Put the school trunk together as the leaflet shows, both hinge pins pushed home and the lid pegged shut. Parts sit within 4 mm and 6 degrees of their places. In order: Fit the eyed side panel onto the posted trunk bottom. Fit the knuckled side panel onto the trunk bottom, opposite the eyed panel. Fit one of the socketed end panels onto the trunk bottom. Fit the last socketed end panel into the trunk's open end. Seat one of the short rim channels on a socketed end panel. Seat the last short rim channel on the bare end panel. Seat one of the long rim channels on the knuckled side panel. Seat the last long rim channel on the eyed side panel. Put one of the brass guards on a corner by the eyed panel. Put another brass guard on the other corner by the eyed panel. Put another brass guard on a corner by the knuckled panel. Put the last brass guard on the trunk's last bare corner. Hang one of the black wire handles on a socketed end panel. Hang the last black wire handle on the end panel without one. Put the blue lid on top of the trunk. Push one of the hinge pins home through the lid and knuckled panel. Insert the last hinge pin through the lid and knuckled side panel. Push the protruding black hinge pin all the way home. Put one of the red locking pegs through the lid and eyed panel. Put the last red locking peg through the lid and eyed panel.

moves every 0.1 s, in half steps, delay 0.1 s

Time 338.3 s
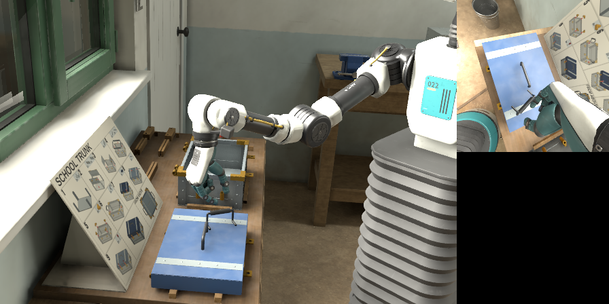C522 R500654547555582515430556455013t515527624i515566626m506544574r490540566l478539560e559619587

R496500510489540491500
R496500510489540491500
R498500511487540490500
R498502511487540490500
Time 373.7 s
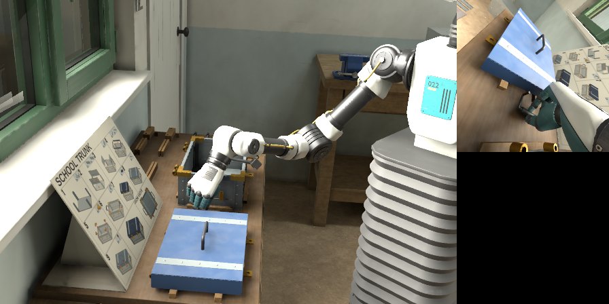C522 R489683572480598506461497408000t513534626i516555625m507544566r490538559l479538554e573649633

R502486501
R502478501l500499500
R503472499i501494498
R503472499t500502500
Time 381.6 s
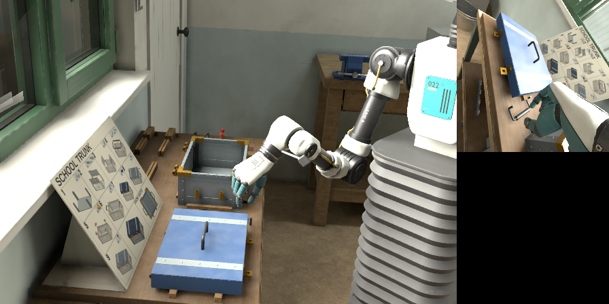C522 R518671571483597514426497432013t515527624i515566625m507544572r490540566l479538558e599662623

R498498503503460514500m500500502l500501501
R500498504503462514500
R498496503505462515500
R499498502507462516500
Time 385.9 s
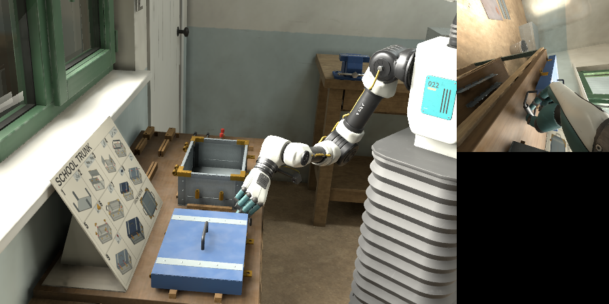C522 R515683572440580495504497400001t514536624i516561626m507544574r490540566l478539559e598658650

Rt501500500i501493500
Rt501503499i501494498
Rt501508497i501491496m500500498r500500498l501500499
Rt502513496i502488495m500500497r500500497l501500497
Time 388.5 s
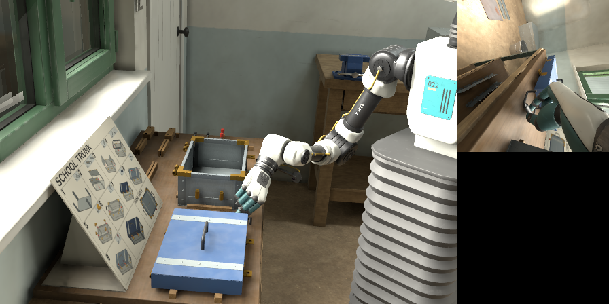C522 R515682572440580495504497400000t514539624i516559626m507544566r491538560l480538554e598658651

R501472498
R501472498
R503474499
R503478499
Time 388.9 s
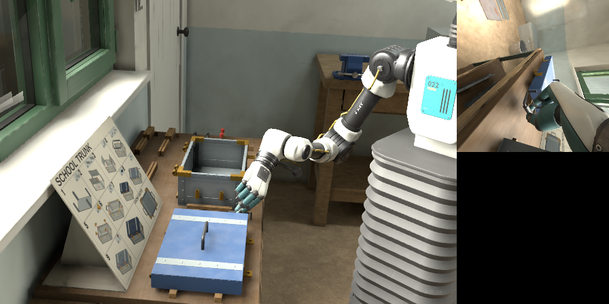C522 R515678572440580495504496400000t514539624i516559626m507544566r491538560l480538554e596657652

R503484499
hold
hold
R501496498
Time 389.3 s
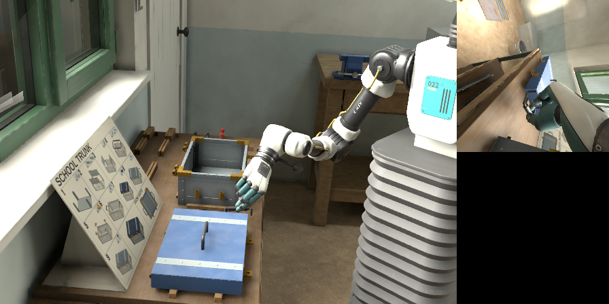C522 R515675572440580495504496400000t514539624i516559626m507544566r491538560l480538554e594657652

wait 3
R501478498505500503500
R501460498511500509500
R495452492521498515500
R490460489531496519500
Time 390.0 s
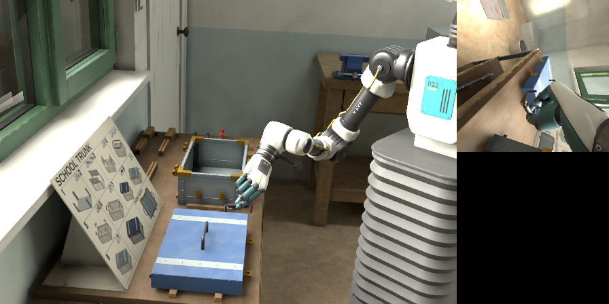C522 R514670572437578498504501400000t514539624i516559626m507544566r491538560l480538554e594658648

R484468481536496522500
R482474477538496522500
R483478471541494518500
R485480467540494515500
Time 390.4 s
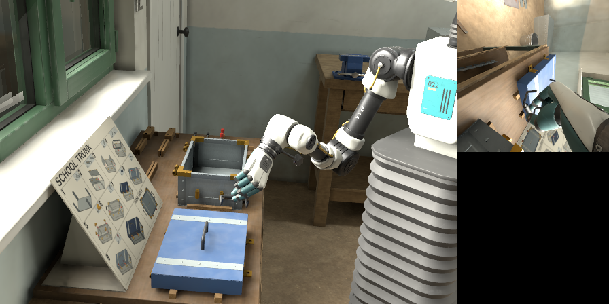C522 R511665570428569511506521402000t514539624i516559626m507544566r491538560l480538554e596661631

R487482464541494514500
R487484464542494512500
R487486464543492510500
R487490464541494509500
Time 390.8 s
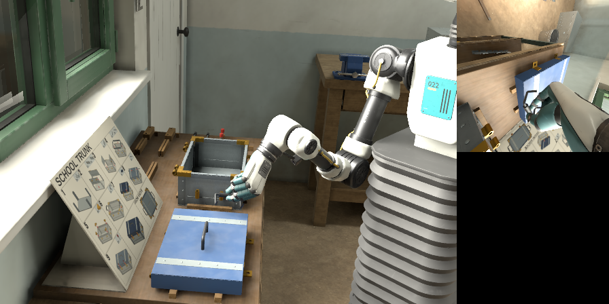C522 R507662564422557525507547412000t514539624i516559626m507544566r491538560l480538554e598660608

R490492463542494508500
R490494463542494508500
R491494461543494506500
R492496464543496506500
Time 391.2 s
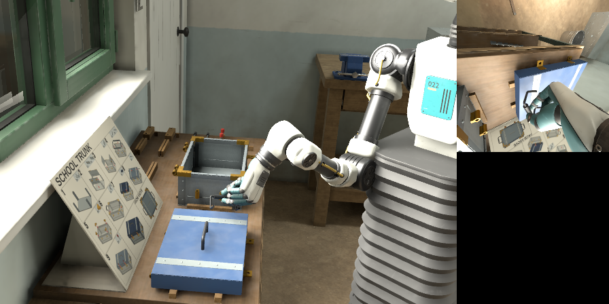C522 R504660557418544535507570429000t514539624i516559626m507544566r491538560l480538554e598654592

R492498464543496506500
R493500465542496505500
R493502465540496504500
R494504468540498504500
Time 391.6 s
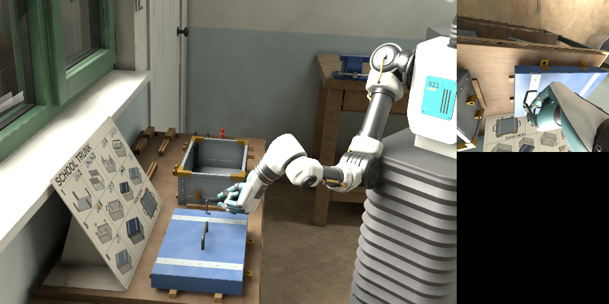C522 R502660550415530544506588452000t514539624i516559626m507544566r491538560l480538554e597648582

R497504470538498503500
R500504474534498502500
R500502481525500501500
R500502488517500503500
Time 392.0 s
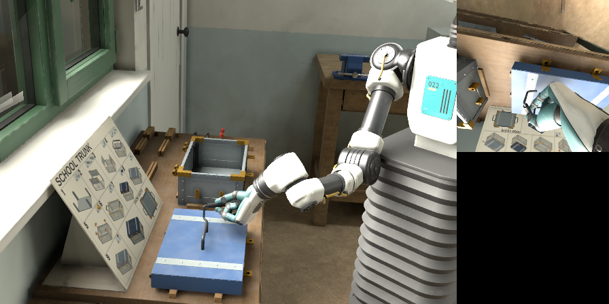C522 R501661545414517549505597476000t514539624i516559626m507544566r491538560l480538554e595642575

R501500494
R504498498504498500500
R503496499
hold
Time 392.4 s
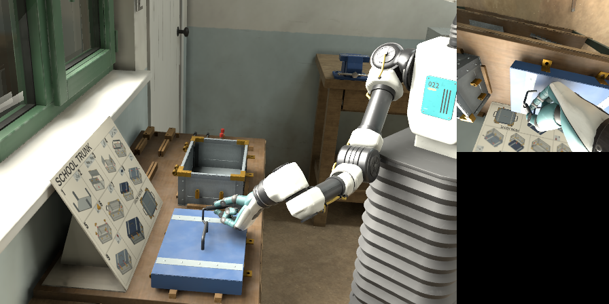C522 R501661543414512550504599484000t514539624i516559626m507544566r491538560l480538554e594640573

hold
hold
R503498499
R503502499502500501500
R503506499503500499500
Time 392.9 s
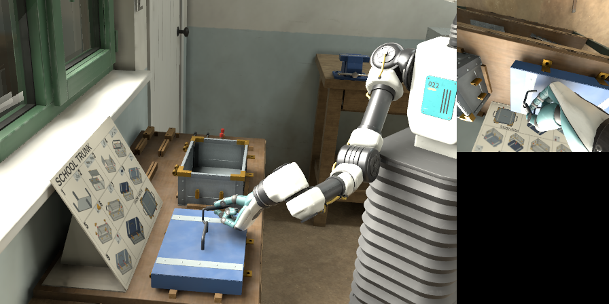C522 R501662543414512549505599485000t514539624i516559626m507544566r491538560l480538554e594639573

R503506499504500500500
R503506499
R503504499
R503502499
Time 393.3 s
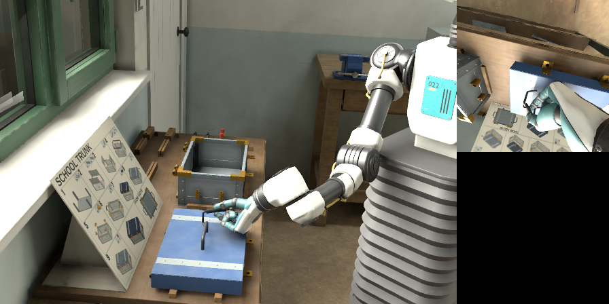C522 R501664543414510550504599487000t514539624i516559626m507544566r491538560l480538554e593639573

R503502499
hold
R503500499
hold
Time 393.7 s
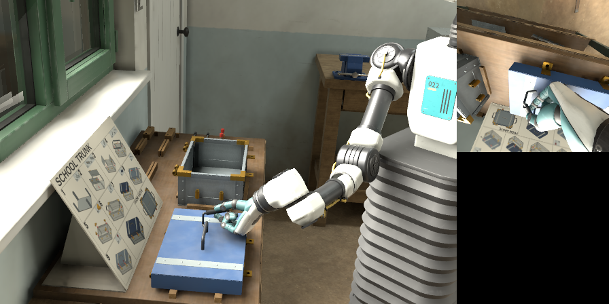C522 R501664543414510550504599487000t514539624i516559626m507544566r491538560l480538554e593639573

R502500501
hold
R503496499
R503496499
hold
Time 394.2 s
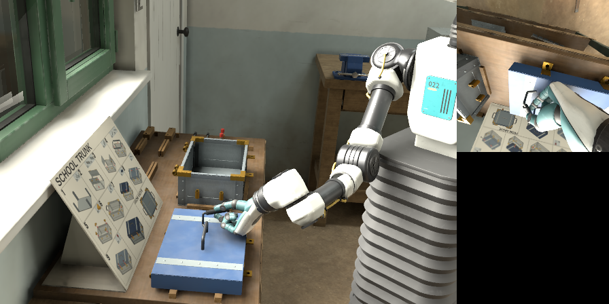C522 R501664543414510550504599487000t514538624i516558626m507544566r491538560l480538554e593639573

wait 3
Rt502510497i502490497l500500501
Rt501505499i501496499
Rt500499500i500501500l501500500
Rt500498500i499503500l500500499
Rt500496500i499504500
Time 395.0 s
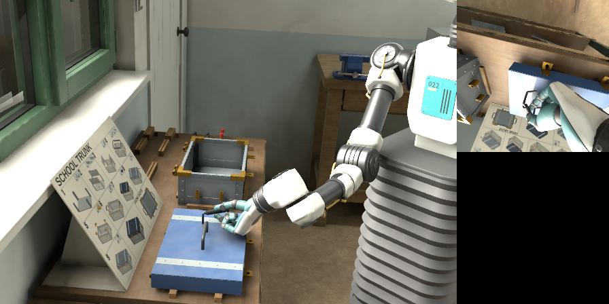C522 R501664543414510550504599487000t515537624i517559626m507544566r491538559l479538554e593639573

Rt500492500i499507499m500500502r500500502l500500502
Ri499505499r500502505l500500502
Ri499502499l500501504
Rm500500502r500501502l500500503
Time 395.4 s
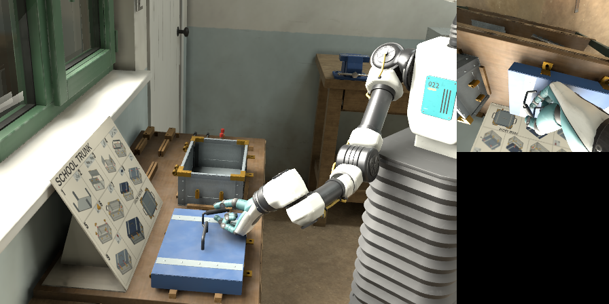C522 R500664543414510550504599487009t514530624i516564625m507544568r491538561l479538555e593639573

Rr499500502l500500503
Rt501500500i500502500m499500502r499500502
Rm499500502
Ri499502501m500500502r500501501
Ri499503501m500500502l500500501
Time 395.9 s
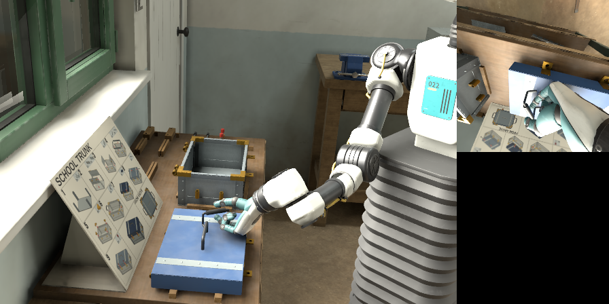C522 R500664543414511550505599487010t515529624i515565626m506544571r490540566l479539559e593639573

Rm500500502
Rm500500502
Rm500500502
R504496500m500500502
R506496499
R509494496501500498500
R512492496499500497500i500501499
R516490493497500493500
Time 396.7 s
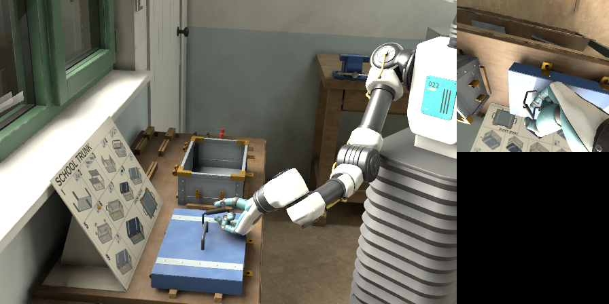C522 R501664542414511550506599487011t515529624i515566626m506543574r490540566l478539560e594639573

R518486490494500491500i500499500
R519480488491502485500
R518472490488504481500
R514464492486506477500
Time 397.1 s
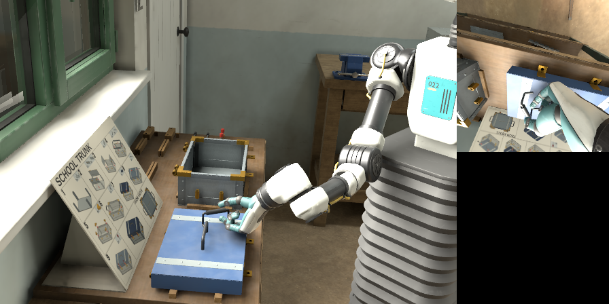C522 R504663541415518549511598483011t515529624i515566626m506544574r490540566l478539560e595638572

R511458493484510473500
R507452497481512470500
R503452499480514468500
R499456502480514471500
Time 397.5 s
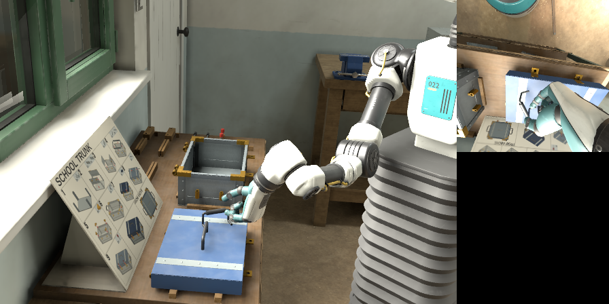C522 R506657539422537551526592473011t515529624i515565626m506544574r490540566l478539560e590633569

R497460501483514475500
R496470502487510483500
R499480502492506490500
R502492501496502495500
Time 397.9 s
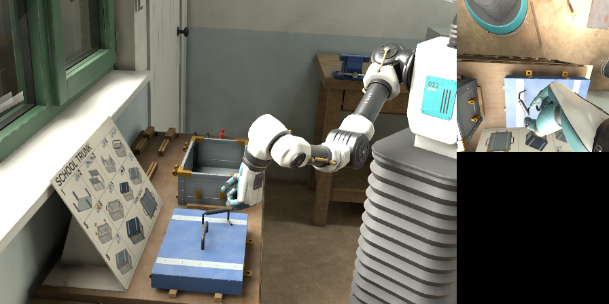C522 R506650539434555551538583460011t515529624i515565626m506544574r490540566l478539560e582626568

hold
R503496499
hold
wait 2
R501496503496510500500t500498500i500502500
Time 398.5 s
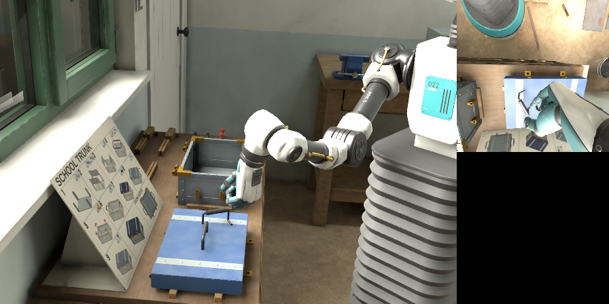C522 R506650539436558551540582458011t515529624i515565626m506544574r490540566l478539560e581626568

R501498503493520500500
R500498504487532502500
R498500503486536500500
R497498505485540502500
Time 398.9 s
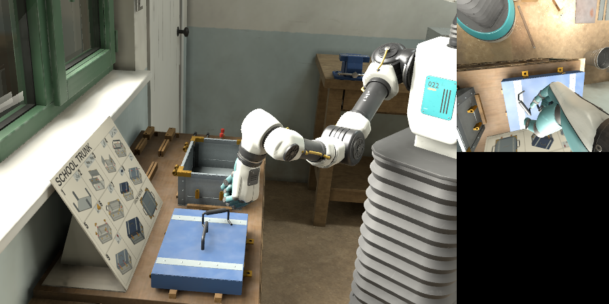C522 R506650540444560556533579448013t515527624i515567626m506544574r490540566l478539560e580625569

R497498505486540500500
R499498506486540500500
R496498507486540500500
R496498507486540500500
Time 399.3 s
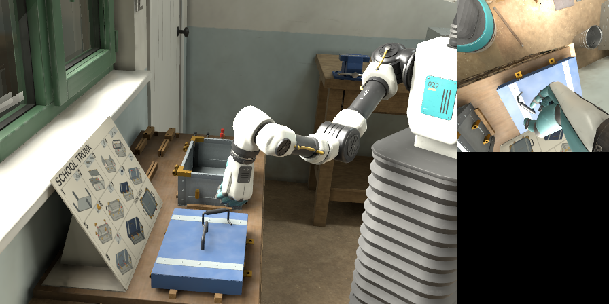C522 R505651542460566563517573434013t515527624i515567626m506544574r490540566l478539560e577623570

R496498507487540499500
R496498507485540498500
R497500508485540498500
R497500508487540499500
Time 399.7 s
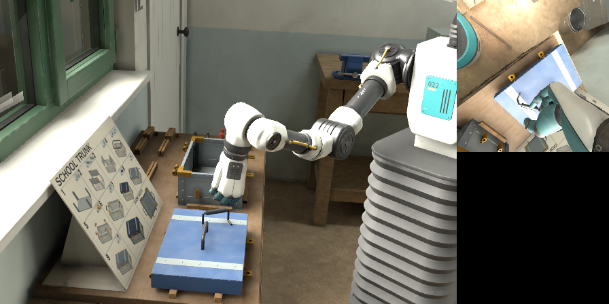C522 R504652543478572565499567425013t515527624i515567626m506544574r490540566l478539560e573622572

R496500507488540497500
R496498507488540497500
R496498507486540496500
R496498507486540496500
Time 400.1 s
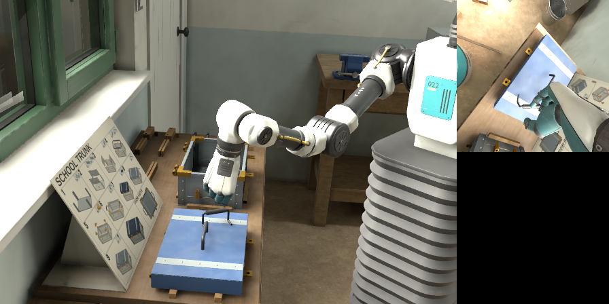C522 R504653544499579561477560423013t515527624i515567626m506544574r490540566l478539560e570621575

R496498507486540496500
R493498507487540494500
R495498508487540494500
R495500508487540494500
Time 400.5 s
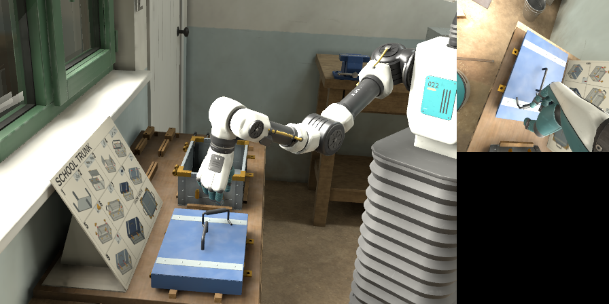C522 R503653545515583554461555426013t515527624i515567626m506544574r490540566l478539560e567621577

R495500508487538494500
R495500508487540494500
R495498508487540494500
R496500507488540493500
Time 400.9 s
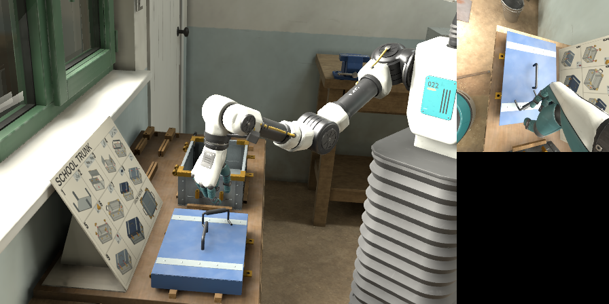C522 R502654546531586540444551434013t515527624i515567626m506544574r490540566l478539560e565622581

R495498508486540492500
R496500510486538492500
R496498510486540492500
R496498510489538491500
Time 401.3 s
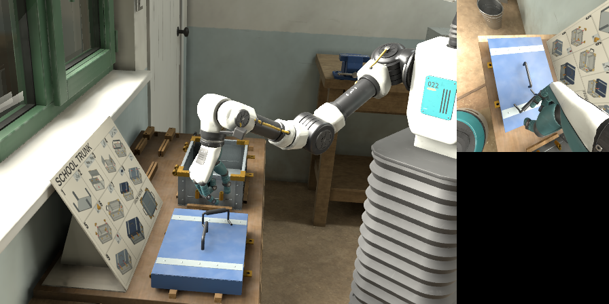C522 R501654547544587523431549446013t515527624i515567626m506544574r490540566l478539560e562624586

R496498510489540491500
R496500510487538490500
R496500510486538492500
R498500511487540490500
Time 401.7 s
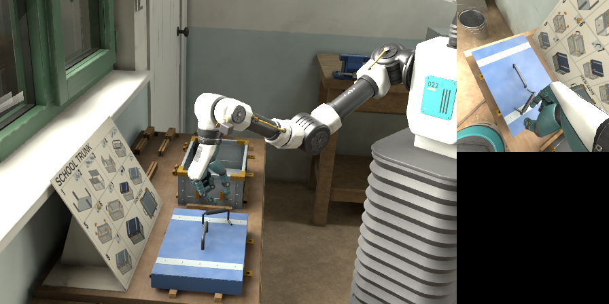C522 R500655548553585503422550461013t515527624i515567626m506544574r490540566l478539560e561626591

R499498509487540490500
R499498509487540490500
R499500509487538490500
R498502511487538490500
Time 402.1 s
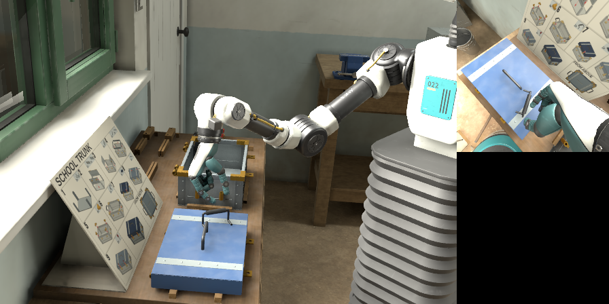C522 R500655549556581482418553479013t515527624i515567626m506544574r490540566l478539560e560630597

R498502511487538490500
R500500512489538488500
R501500510487538487500
R501500510487540487500
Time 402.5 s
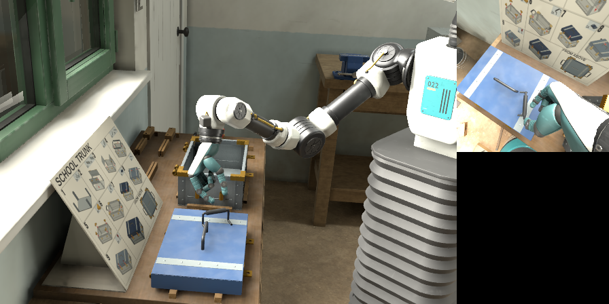C522 R499656550555574461419558495013t515527624i515567626m506544574r490540566l478539560e561634604

R502502508487538490500
R502502508489538488500
R502502508487538487500
R501502510487538487500
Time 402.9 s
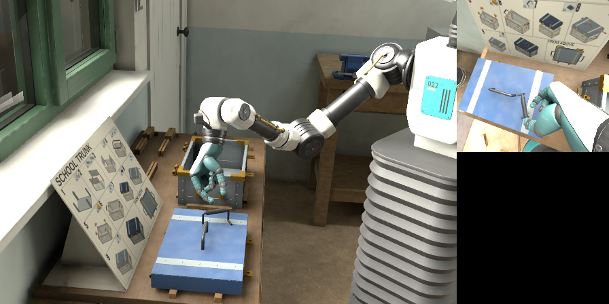C522 R498657551547565440425565512013t515527624i515567626m506544574r490540566l478539560e562638614

R501504510487538487500
R501504510487538487500
R502502508489536488500
R502500504493524493500
